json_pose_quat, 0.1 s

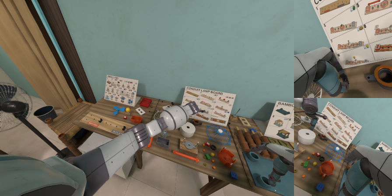R 490 -429 1021, 0 -1 -100, 100 0 0, 119, tips 21 -14 152, 30 130 154, 6 130 154. L 849 -78 846, 1 0 -100, -93 -37 0, 11, tips 21 -36 153, 23 -81 155, 9 -54 86. Base. Camera 127 29 1551, 76 27 -60, 34 -94 0
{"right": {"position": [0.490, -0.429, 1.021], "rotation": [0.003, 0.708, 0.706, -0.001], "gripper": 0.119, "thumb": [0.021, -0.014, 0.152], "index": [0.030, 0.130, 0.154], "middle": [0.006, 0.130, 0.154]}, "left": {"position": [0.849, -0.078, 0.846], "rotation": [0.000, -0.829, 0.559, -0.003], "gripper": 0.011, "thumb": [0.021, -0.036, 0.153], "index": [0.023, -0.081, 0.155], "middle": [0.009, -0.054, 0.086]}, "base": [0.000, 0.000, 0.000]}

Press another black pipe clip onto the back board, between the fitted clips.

{"right": {"position": [0.489, -0.429, 1.020], "middle": [0.006, 0.130, 0.155]}, "left": {"position": [0.849, -0.078, 0.867], "rotation": [0.000, -0.829, 0.559, -0.002], "gripper": 0.000, "thumb": [0.022, -0.051, 0.149], "index": [0.025, -0.067, 0.151], "middle": [0.009, -0.054, 0.084]}}
